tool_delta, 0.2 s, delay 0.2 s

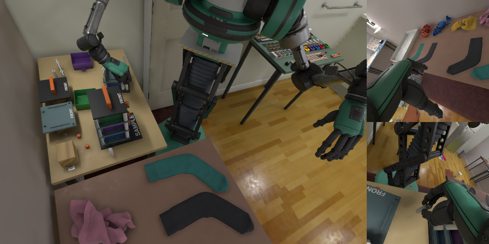R -176 661 684, 3 100 -1, 100 -3 2, 6, tips 15 37 123, 24 59 125, 6 58 124, -10 43 56, -22 42 51. L 503 424 300, 0 100 -1, 32 1 95, 96, tips 15 12 123, 21 -106 124, 4 -106 126, -13 -107 122, -28 -104 102. Base. Camera 1599, 15 80 58, 98 -18 0

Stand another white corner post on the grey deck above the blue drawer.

R536502448500503504494t501512496i499494498m500495498r500500500l501500501 L500500500500500500500t500500500m500500500 B500500500
